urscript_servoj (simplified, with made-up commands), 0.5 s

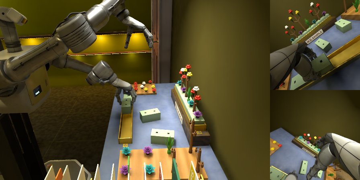R joints 111 32 -64 70 -105 94 -119, 648 67 380, 0 0 -100, 100 0 0, 104, tips 9 -10 133, 25 112 135, 7 113 135, -11 113 131. L joints 52 32 -58 128 25 -108 81, 569 46 64, 4 0 -100, -100 0 -4, 46, tips 13 -19 134, 26 -81 136, 7 -81 136, -11 -46 60. Torso joints 628. Base. Camera 640 -918 586, -2 91 -42, 100 0 -5
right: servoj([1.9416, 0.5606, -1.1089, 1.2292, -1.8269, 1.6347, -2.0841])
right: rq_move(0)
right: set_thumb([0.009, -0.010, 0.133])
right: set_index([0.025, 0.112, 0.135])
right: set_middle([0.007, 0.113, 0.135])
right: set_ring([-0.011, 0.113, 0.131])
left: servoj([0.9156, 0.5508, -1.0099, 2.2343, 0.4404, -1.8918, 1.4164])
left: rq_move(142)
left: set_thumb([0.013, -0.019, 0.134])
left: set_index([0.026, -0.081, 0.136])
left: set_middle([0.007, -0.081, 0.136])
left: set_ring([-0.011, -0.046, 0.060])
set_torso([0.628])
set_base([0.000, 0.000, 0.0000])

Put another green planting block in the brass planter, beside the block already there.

left: servoj([0.8925, 0.5616, -1.0260, 2.1999, 0.4522, -1.8431, 1.4118])
left: rq_move(178)
left: set_thumb([0.012, -0.037, 0.130])
left: set_index([0.025, -0.072, 0.134])
left: set_middle([0.007, -0.072, 0.133])
set_base([0.000, 0.000, 0.0005])
